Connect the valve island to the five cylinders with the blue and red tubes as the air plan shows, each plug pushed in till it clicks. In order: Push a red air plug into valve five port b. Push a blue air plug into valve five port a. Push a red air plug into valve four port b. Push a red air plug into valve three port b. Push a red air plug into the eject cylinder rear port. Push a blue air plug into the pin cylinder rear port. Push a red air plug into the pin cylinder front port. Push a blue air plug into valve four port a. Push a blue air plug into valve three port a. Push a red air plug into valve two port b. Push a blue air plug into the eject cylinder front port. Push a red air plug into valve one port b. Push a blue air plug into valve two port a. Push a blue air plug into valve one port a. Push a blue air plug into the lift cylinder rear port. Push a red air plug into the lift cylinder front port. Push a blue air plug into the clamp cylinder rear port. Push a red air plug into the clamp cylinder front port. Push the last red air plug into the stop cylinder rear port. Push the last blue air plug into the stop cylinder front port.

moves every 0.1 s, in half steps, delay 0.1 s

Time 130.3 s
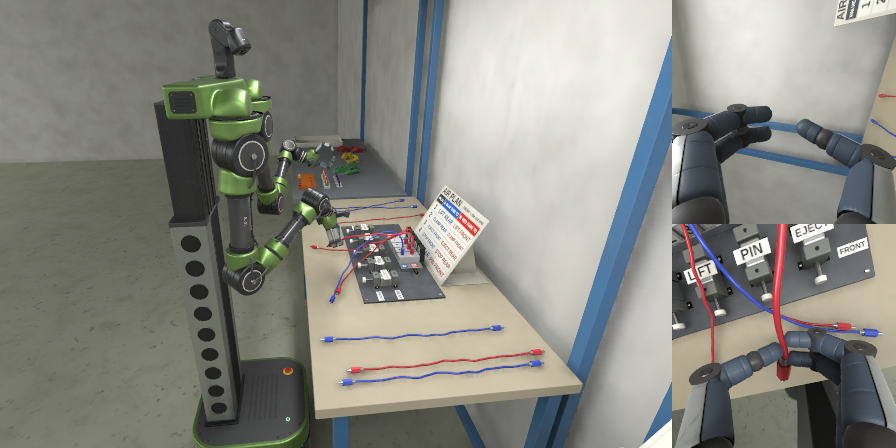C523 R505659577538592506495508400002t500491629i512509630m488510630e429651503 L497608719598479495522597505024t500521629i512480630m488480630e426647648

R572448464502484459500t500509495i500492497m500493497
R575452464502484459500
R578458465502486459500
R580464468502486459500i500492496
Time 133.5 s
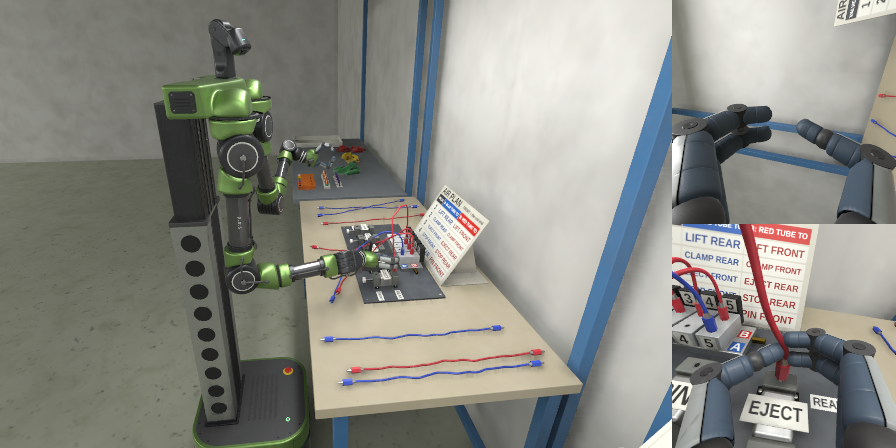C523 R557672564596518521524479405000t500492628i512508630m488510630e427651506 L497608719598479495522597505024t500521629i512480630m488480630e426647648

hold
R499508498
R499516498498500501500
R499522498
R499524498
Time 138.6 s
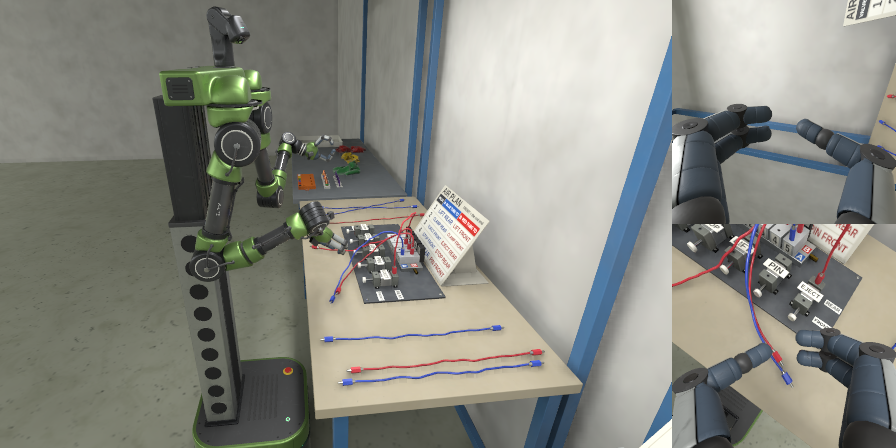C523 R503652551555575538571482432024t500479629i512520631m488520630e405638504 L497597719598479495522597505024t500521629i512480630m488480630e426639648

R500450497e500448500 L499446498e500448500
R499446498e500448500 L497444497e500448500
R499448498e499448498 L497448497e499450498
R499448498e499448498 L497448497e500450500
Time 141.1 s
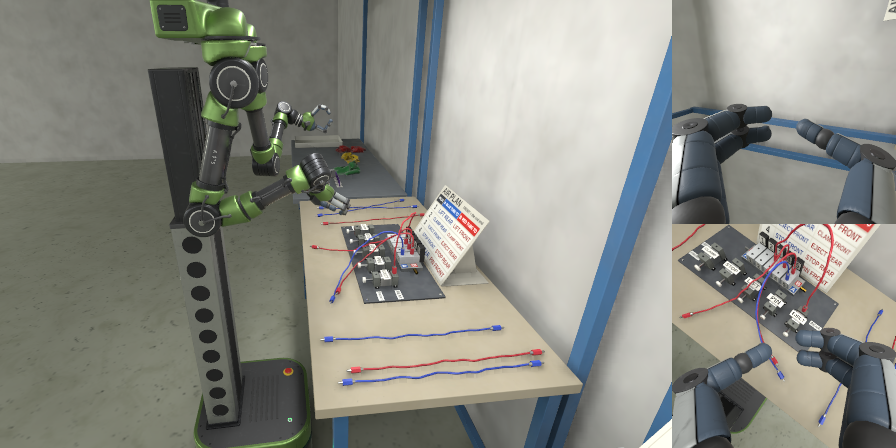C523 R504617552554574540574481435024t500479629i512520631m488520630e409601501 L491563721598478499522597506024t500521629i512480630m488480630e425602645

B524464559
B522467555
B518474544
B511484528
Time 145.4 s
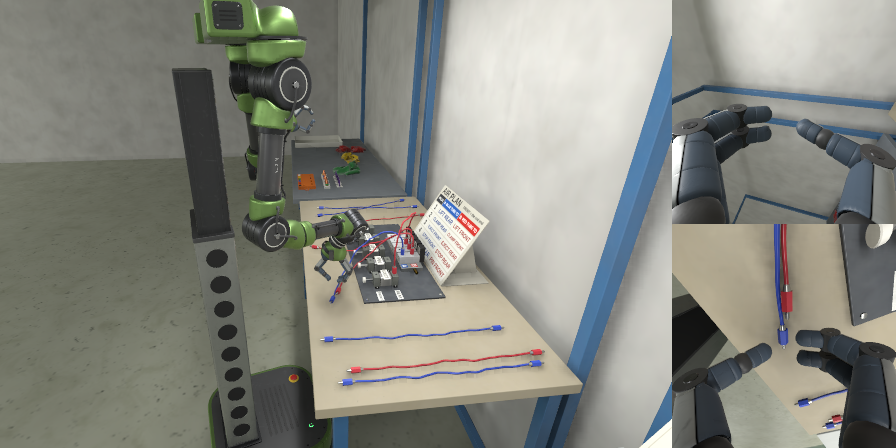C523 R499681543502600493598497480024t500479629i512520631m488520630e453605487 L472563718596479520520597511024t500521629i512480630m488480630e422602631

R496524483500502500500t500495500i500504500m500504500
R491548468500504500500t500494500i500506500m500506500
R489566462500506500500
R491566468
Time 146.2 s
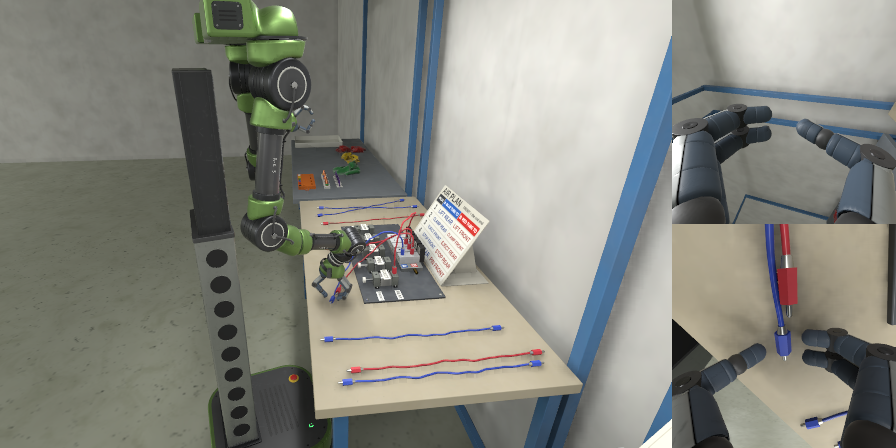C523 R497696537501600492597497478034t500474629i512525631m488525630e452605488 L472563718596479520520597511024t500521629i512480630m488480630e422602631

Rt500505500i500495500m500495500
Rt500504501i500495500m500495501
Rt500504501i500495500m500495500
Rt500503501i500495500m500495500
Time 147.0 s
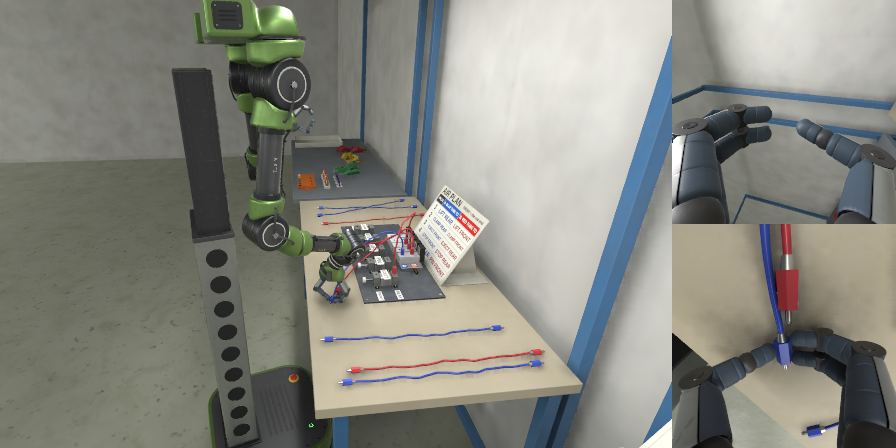C523 R497698537501600493597497478013t500484629i512514631m488514631e453605488 L472563718596479520520597511024t500521629i512480630m488480630e422602631

R500494497t500505498i500495498m500497498
R500480497t500507497i500494497m500495497
R500456497
R499442498500502500500i500494497m500495498
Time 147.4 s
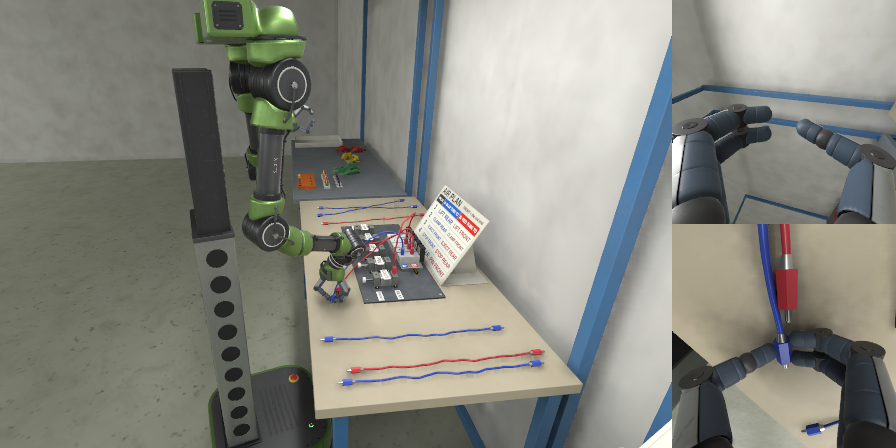C523 R498697537501600493597497478012t500485628i512514631m488513630e452605488 L472563718596479520520597511024t500521629i512480630m488480630e422602631

R497454497t500506497
R497478497
hold
hold
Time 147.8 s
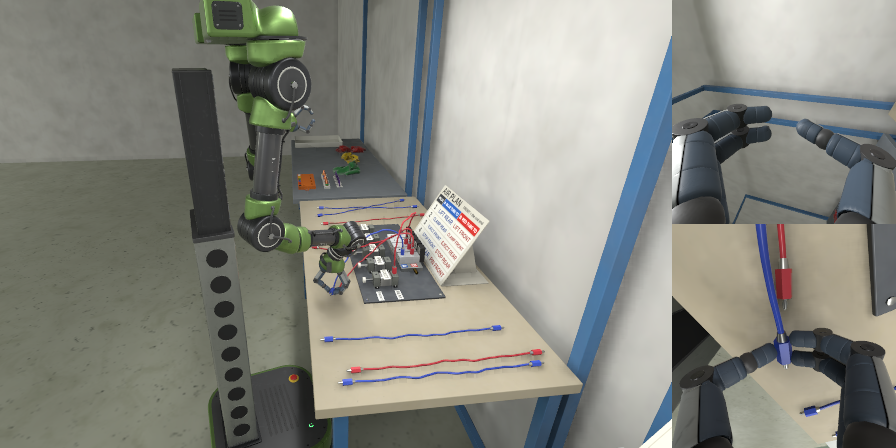C523 R497689537501600493597497477011t500485628i512513631m488513630e450604486 L472562718596479520520597511024t500521629i512480630m488480630e422602631

R500500500
R492504507500506500500
R482510516500516500500
R471518525500526500500
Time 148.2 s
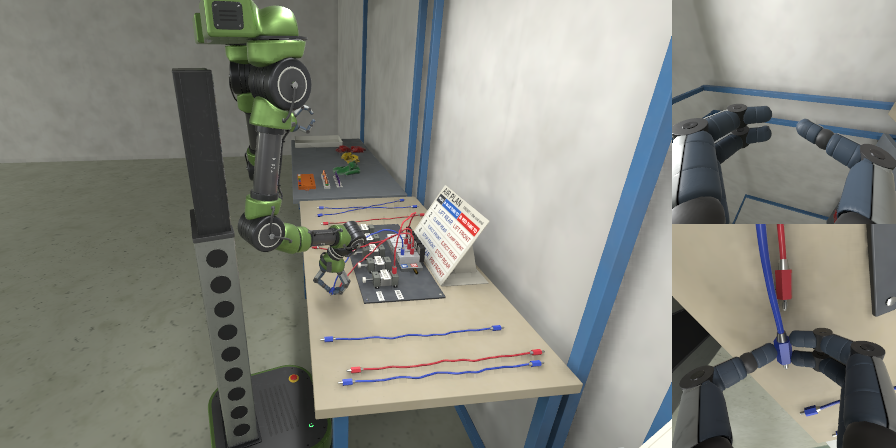C523 R497689537501600492597497476011t500485628i512513631m488513630e450604486 L472563718596479520520597511024t500521629i512480630m488480630e422602631

R462522533502532499500
R459524535502536499500
R459522535502536499500
R464518529501530502500
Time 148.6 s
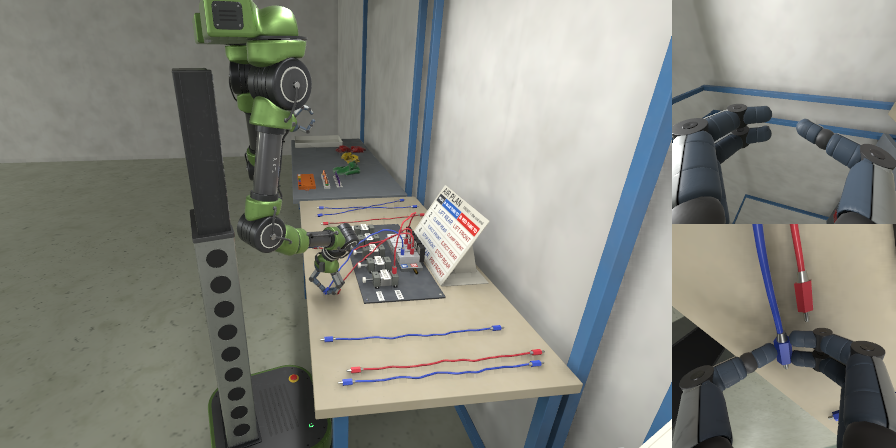C523 R491693543500600492591496459011t500485628i512513631m488513630e451604483 L472563718596479520520597511024t500521629i512480630m488480630e422602631

R471514522501524502500
R481510514501518502500
R487508509502512499500t500505498i500495498m500496498
Rt500502499i500498499m500499499
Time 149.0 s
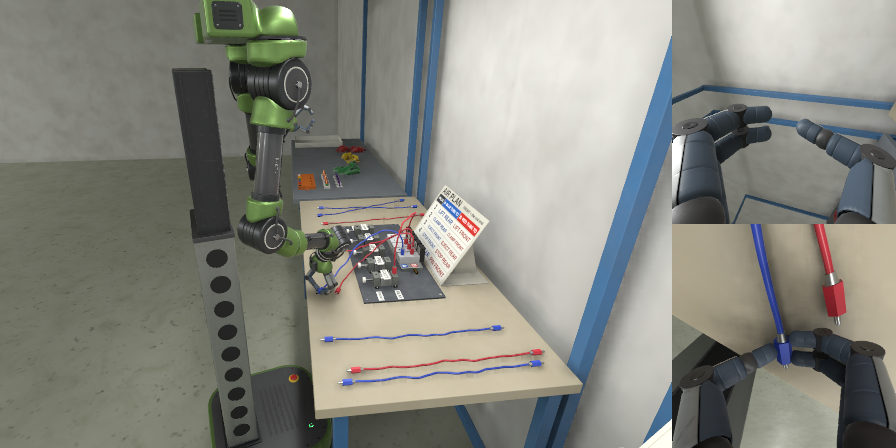C523 R486696548499600492583496444011t500485628i512513631m488513630e452604481 L472563718596479520520597511024t500521629i512480630m488480630e422602631

R496502501t500499500i500501500m500501500
R499500498501502502500t500498500i500502500m500502500
Rt500497500i500503500m500503500
Rt500495500i500505500m500505500
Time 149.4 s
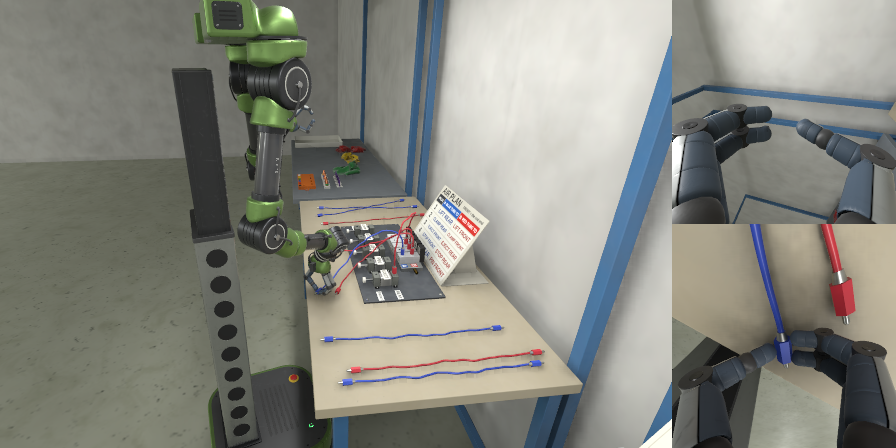C523 R485696549499600492581496442014t500484628i512515631m488514631e452604481 L472563718596479520520597511024t500521629i512480630m488480630e422602631

Rt500488501i500513500m500512500
Rt500490501i500511500m500511500
hold
hold
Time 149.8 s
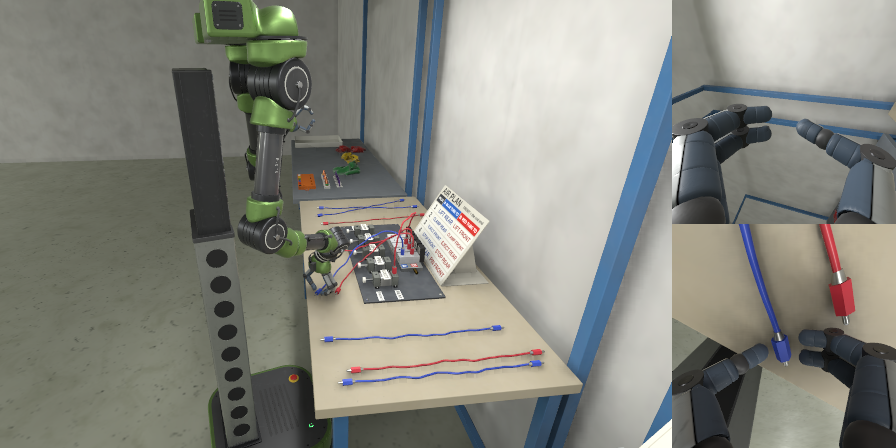C523 R485696549498600492581497442034t500474629i512525631m488524631e452604481 L472563718596479520520597511024t500521629i512480630m488480630e422602631

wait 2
R499498498
hold
R499494498
R500480497
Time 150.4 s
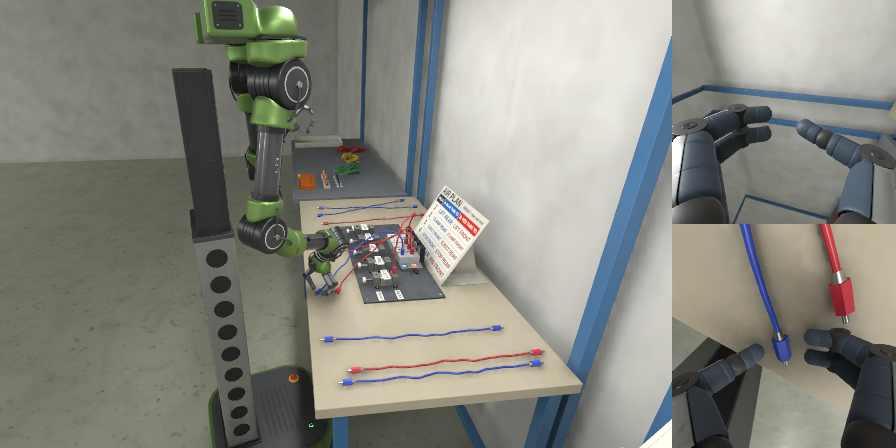C523 R485696549498600492581497442039t500472629i512528631m488528631e452604481 L472563718596479520520597511024t500521629i512480630m488480630e422602631

R502464499t500504500i500495500m500496500
R508450509t500505500m500495500
R515444521t500505500i500495500m500495500
R520442530t500504500i500495500m500495500
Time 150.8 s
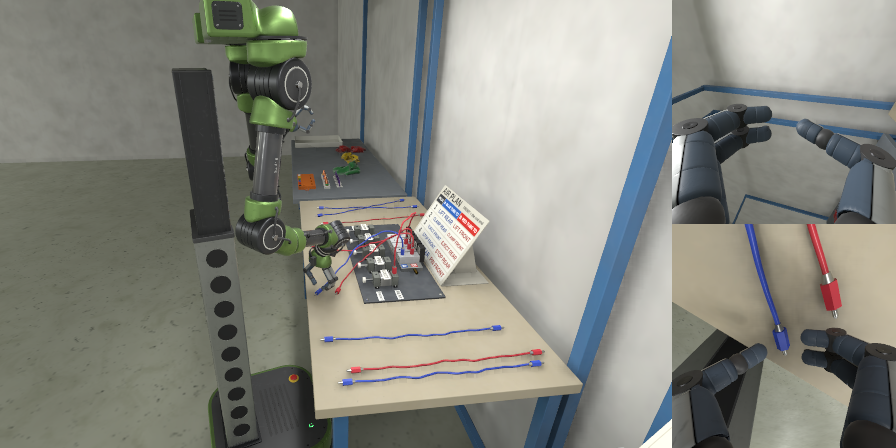C523 R486690550498600492581497442032t500475629i512524631m488524631e451603480 L472563718596479520520597511024t500521629i512480630m488480630e422602631

R523444530t500502499i500498499m500498499
R515462521t500502500i500498500m500498500
Rt500502499i500498499m500498499
R500494500t500499500i500499500m500500501
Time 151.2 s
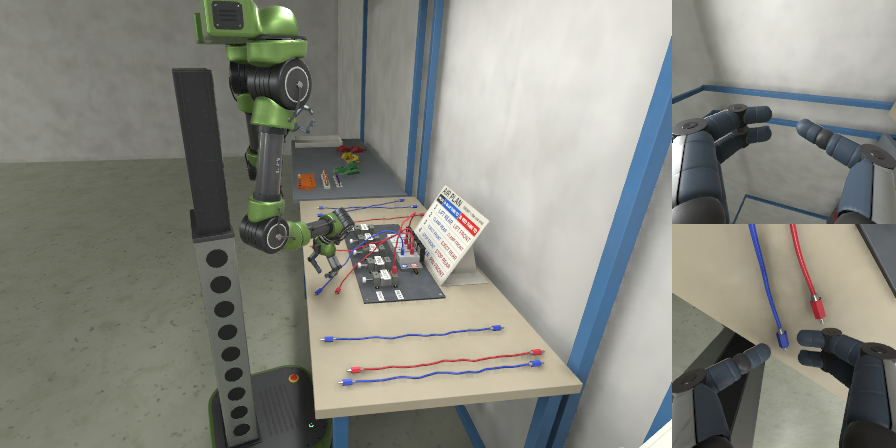C523 R489681555498600492581497442025t500478629i512521631m488521630e453604482 L472563718596479520520597511024t500521629i512480630m488480630e422602631

Rt500500501m500499500
Rt500500501
R500504497500498500500t500503500i500496500m500496500
R496524498499494498500t500502499i500498500m500499500
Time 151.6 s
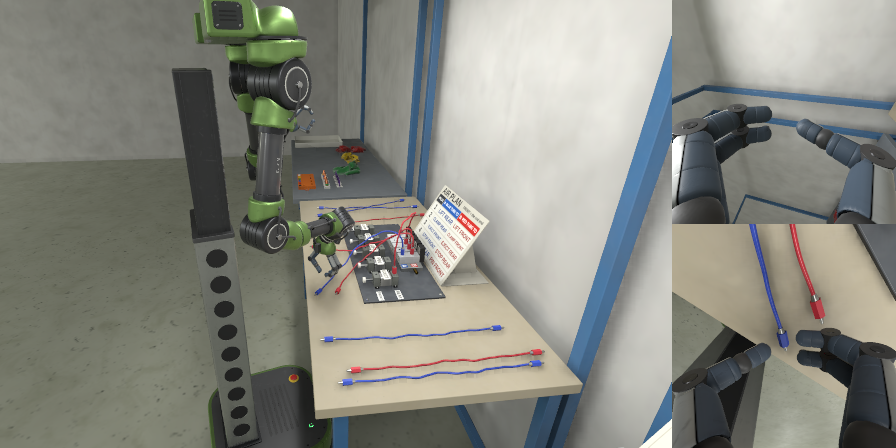C523 R489681555498600492581497442024t500479630i512520630m488520630e453604482 L472563718596479520520597511024t500521629i512480630m488480630e422602631

R493546498497488500500t500504498i500497499m500497499
R490562498496484501500t500501500i500499500m500499500
R493566498496484501500t500503499i500498499m500497499
R494562500497488500500t500500501i500500501m500500501
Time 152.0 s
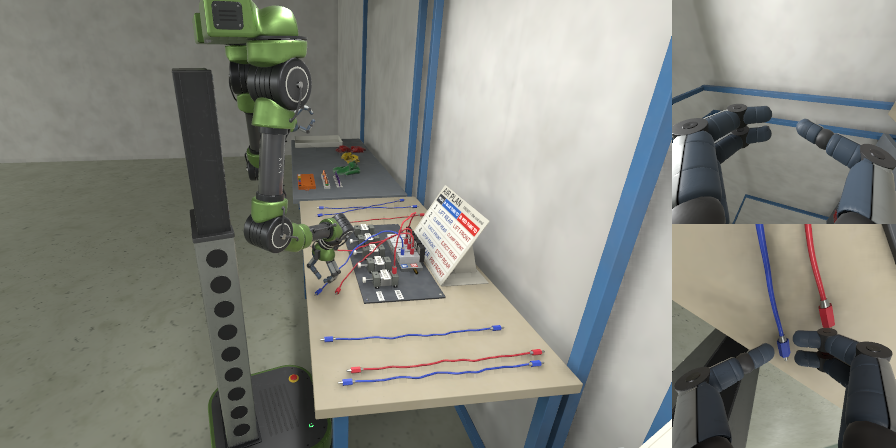C523 R488689555499599490585496448018t500482628i512517630m488517630e456605484 L472563718596479520520597511024t500521629i512480630m488480630e422602631

R496552498t500502499i500498499m500498499
R497534497t500503501i500496501m500496501
R499518496t500504501
R500508497i500496501m500496501
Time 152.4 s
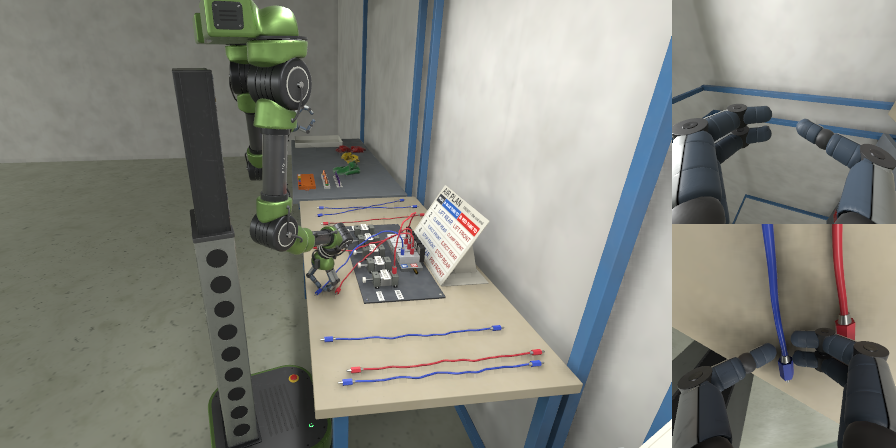C523 R488698555499599489587495451013t500484628i512514630m488514630e459606488 L472563718596479520520598511024t500521629i512480630m488480630e422602631

Rt500504501i500495500m500495500
Ri500495500m500495500
Rt500503501i500495500m500495500
Rt500503501i500495500m500499500
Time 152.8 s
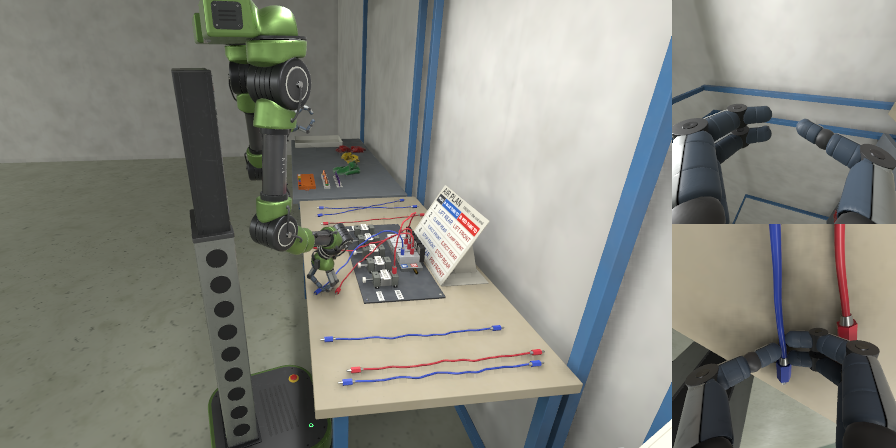C523 R488698555499599489587495451004t500489628i512510631m488510631e459606488 L472563718596479520520597511024t500521629i512480630m488480630e422602631

Rt500499501i500495500
Ri500494500
R500504494i500494499
R499494496i500499499m500498499
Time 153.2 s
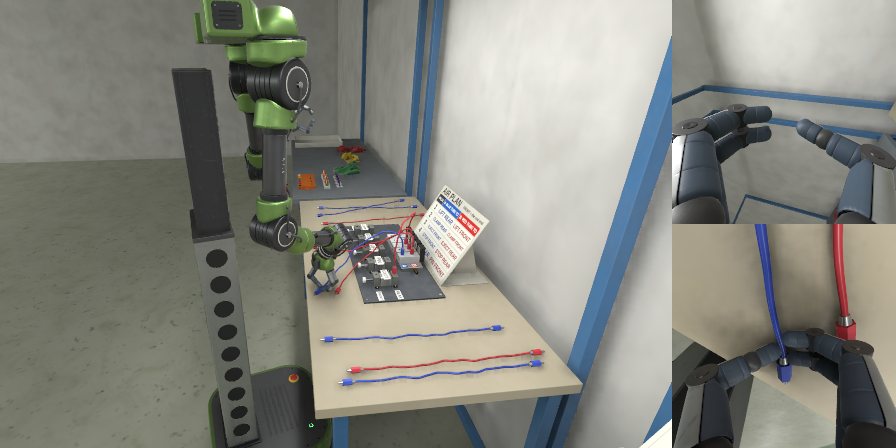C523 R488698555499599489587495451003t500488629i512506631m488510631e459606488 L472563718596479520520597511024t500521629i512480630m488480630e422602631

R499480496t500503499i500498498m500496498
R497458497t500506497i500496497m500494497
R499442498m500496498
R499454498t500504498i500497498m500498499
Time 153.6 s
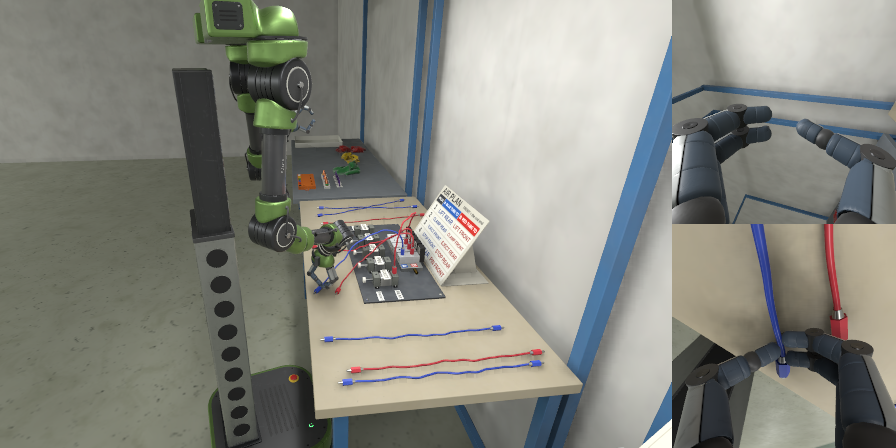C523 R488693555499599489587495451002t500488629i512506631m488508630e458605487 L472563718596479520520597511024t500521629i512480630m488480630e422602631

hold
R499494496
hold
hold
R503480500509502495500t500504498i500496498m500497499
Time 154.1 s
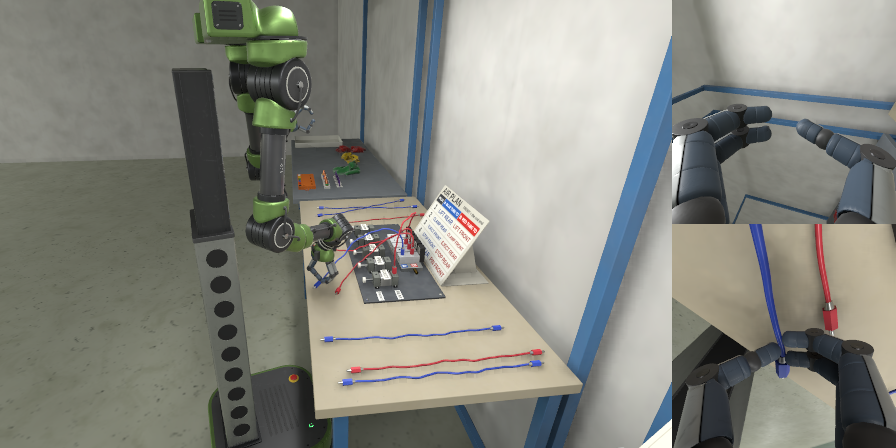C523 R488689555499599489587495451002t500488629i512507631m488508630e457605485 L472563718596479520520597511024t500521629i512480630m488480630e422602631

R507458502519502489500t500506496i500494497m500496497
R513434502528504481500t500507496
R520424504534504476500
R529420506536504474500m500496498
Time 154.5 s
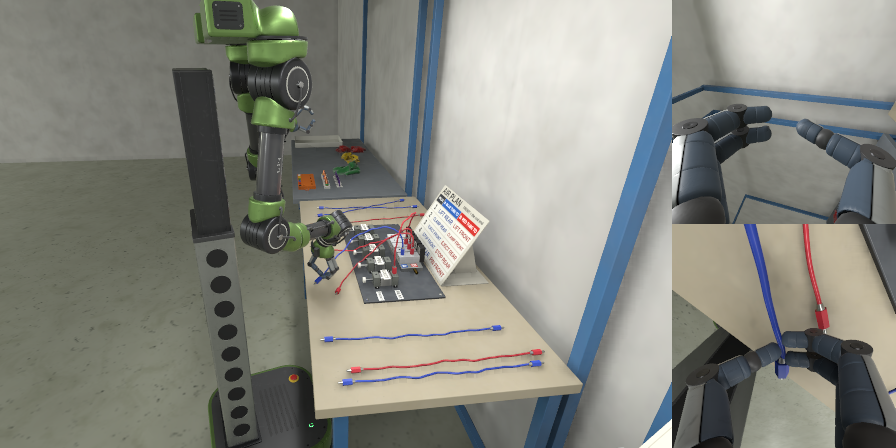C523 R489683556505600498586495450001t500489629i512506631m488507630e453604480 L472563718596479520520597511024t500521629i512480630m488480630e422602631

R538422510537504473500t500508495i500494496m500495497
R544426515537504473500t500509495i500492496m500493497
R548430516537504473500t500510493i500491495m500492496
R553434518536506474500t500511492i500490494m500491495
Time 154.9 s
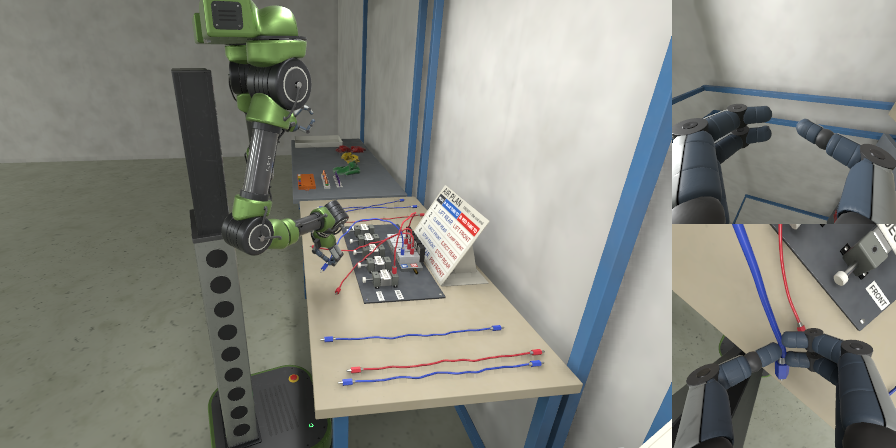C523 R496668558521596521584493446000t500489629i512506630m488507630e444600472 L472562718596479520520597511024t500521629i512480630m488480630e422602631

R555438521536506474500t500512492
R559444523536506471500i500490494m500491495
R562452526536506471500t500512492
R566466528536506471500t500513491i500489493m500491494
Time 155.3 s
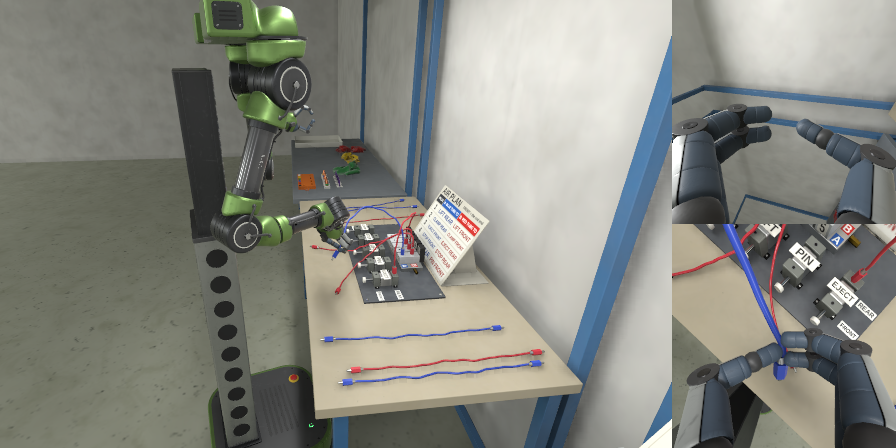C523 R506657563537584540581492442000t500490628i512505630m488506630e437598472 L472563718596479520520597511024t500521629i512480630m488480630e422602631

R569478531536506471500
R571496534536508471500i500489494
R571510536535508473500
R574526540533510471500
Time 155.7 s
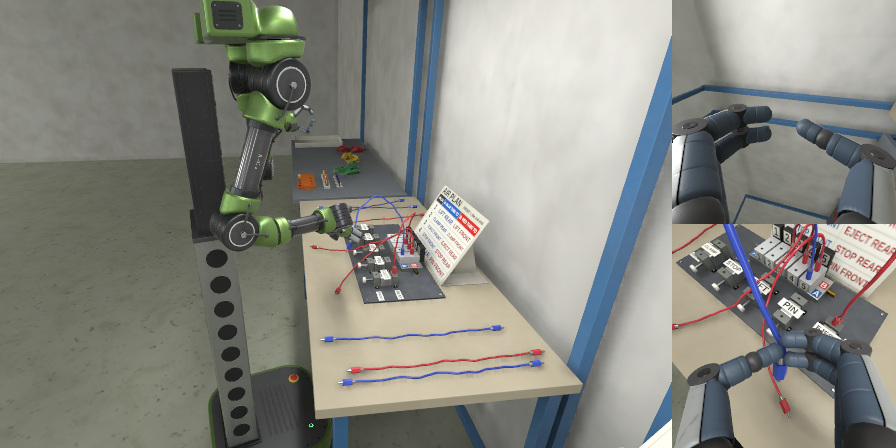C523 R519652569552566555577492437000t500490628i512505630m488506630e436598476 L472563718596479520520597511024t500521629i512480630m488480630e422602631

R575538544532512470500
R577544547531516471500
R578546551528518471500
R577542553523520472500t500512492
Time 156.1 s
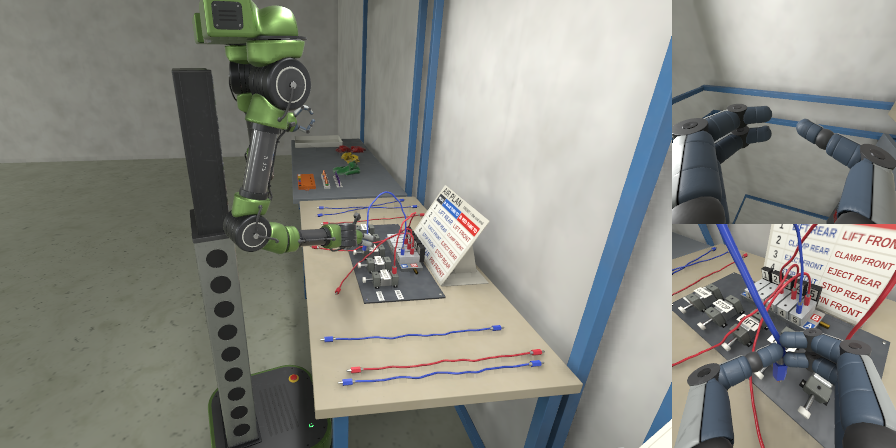C523 R533657577566543562571492430000t500490628i512505630m488506630e444602482 L472563718596479520520597511024t500521629i512480630m488480630e422602631

R575538554518520472500t500511493i500491495m500492495
R565530547512518477500t500509494i500492495m500493496
R551522538507516483500t500508495i500493496m500494497
R535514525504512489500
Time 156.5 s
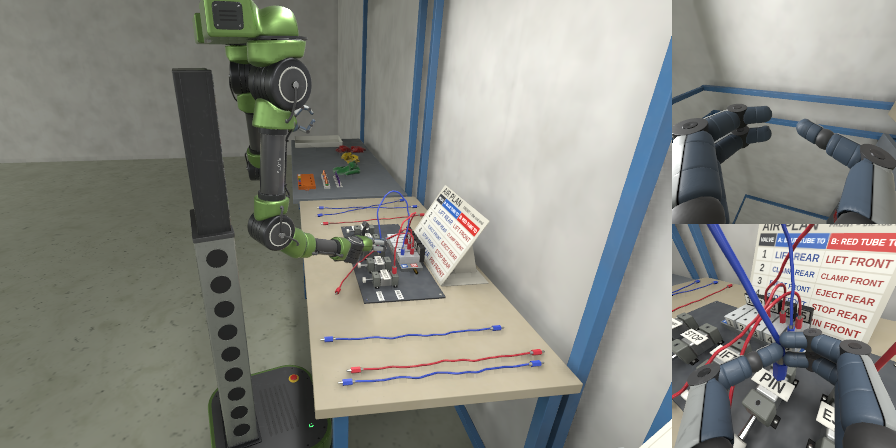C523 R547664587579523557561490421000t500490628i512505630m488506630e458606491 L472563718596479520519598511024t500521629i512480630m488480630e422602631

R524510516502508493500t500509495
R512504508t500510494i500492496m500493496
R505502503500502497500i500492495
R503500500t500511493i500491495m500492495
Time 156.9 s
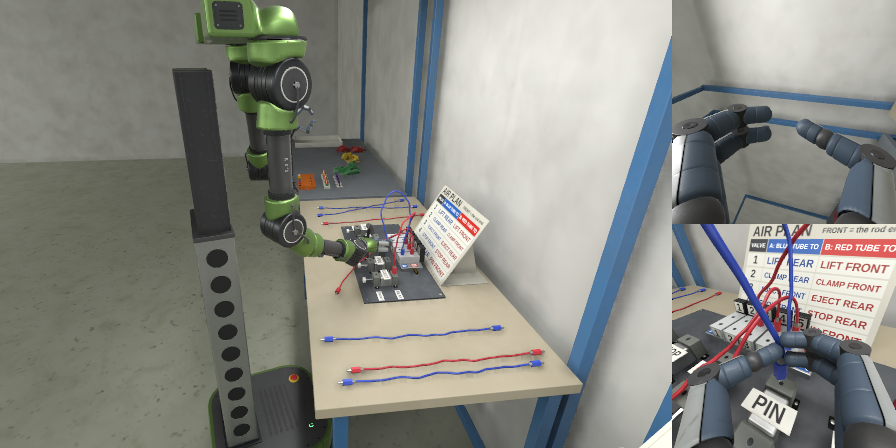C523 R553666591583518553555488417000t500490628i512505630m488506630e464606496 L472563718596479520520597511024t500521629i512480630m488480630e422602631

hold
Rm500491495
Rt500512492i500490494
Rm500491494
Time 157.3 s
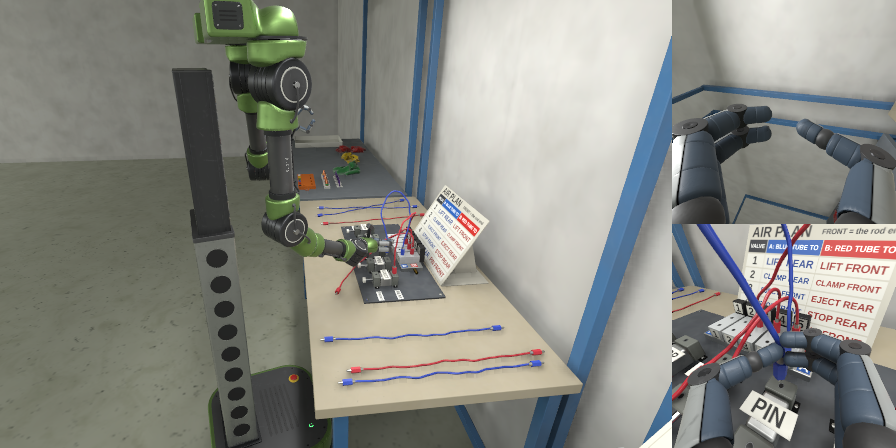C523 R553666591583517552555488417000t500490628i512505630m488506630e464606497 L472563718596479520520597511024t500521629i512480630m488480630e422602631

Rt500513491
Rm500491494
hold
R497498497
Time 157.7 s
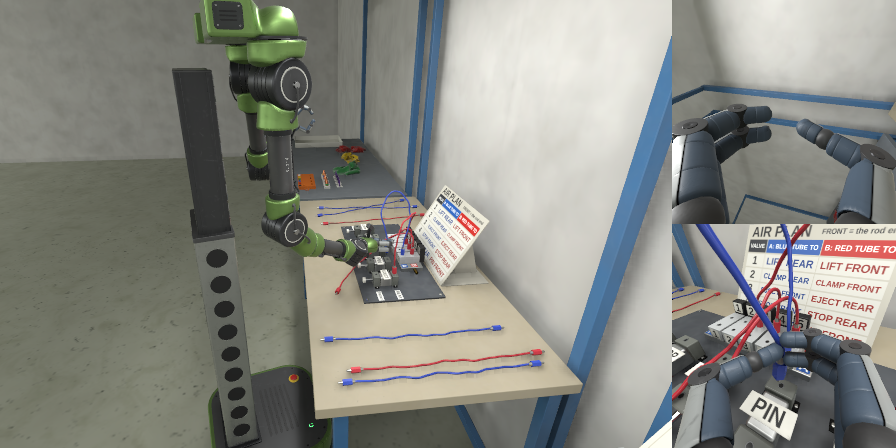C523 R553666591583517552555488417000t500491628i512505630m488506630e464606497 L472563718596479520520597511024t500521629i512480630m488480630e422602631

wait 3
R502508499495500494500
R502518499491498489500
R502520499492498491500
R500516497
